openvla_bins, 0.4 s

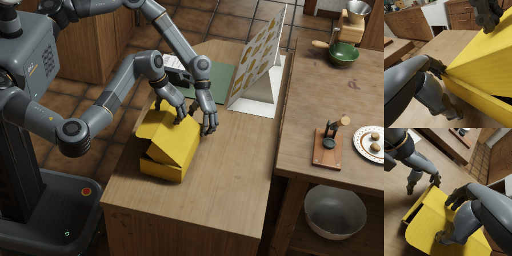R -82 -56 1741, -25 63 73, 92 40 -3, 61, tips 17 8 123, 27 85 124, 6 85 125, -16 85 121. L 17 -12 1867, -33 80 49, -60 -58 54, 79, tips 17 1 124, 28 -95 125, 6 -95 125, -17 -95 121. Base. Camera 2179, 4 -70 -72

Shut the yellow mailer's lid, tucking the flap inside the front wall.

131 135 133 117 152 104 131 128 128 128 128 128 128 128 128 128 128 128 128 126 127 128 128 128 128 211 128 128 128 128 128 128 128 128 128 128 128 128 128 128 128
